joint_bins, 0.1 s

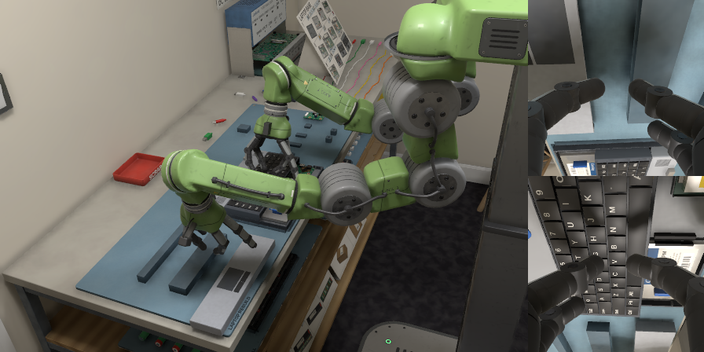R joints -17 -10 59 73 141 145 -33, 482 -2 944, 7 32 -94, -100 1 -7, 16, tips 18 -16 147, 18 16 147, -18 89 139, -18 -34 146. L joints 26 -13 80 46 135 153 -83, 483 306 943, 7 -31 -95, 100 0 7, 17, tips 19 17 147, 18 -16 146, -18 -90 139, -18 35 146. Torso joints 716. Base. Camera -37 1088 1726, 36 -75 -55, -91 -40 -6

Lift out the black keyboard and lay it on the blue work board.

141 127 131 124 130 131 115 32 128 128 128 128 128 128 128 128 128 128 128 128 118 128 122 136 131 126 140 33 128 128 128 128 128 128 128 128 128 128 128 128 128 128 128 128
